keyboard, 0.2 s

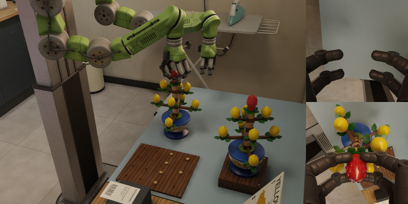R 56 630 1202, 0 100 0, 69 0 -72, 10, tips 19 -14 130, 18 12 130, -18 12 130, -18 -12 130. L 226 729 1445, 0 100 0, -31 0 -95, 42, tips 18 29 131, 18 -29 131, -18 -29 131, -18 29 131. Base. Camera 899, -3 52 85, 100 5 0

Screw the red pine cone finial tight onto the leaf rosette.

R> f1 x3 index 0 3 2 middle 0 3 2 ring 0 -3 2 L> x1
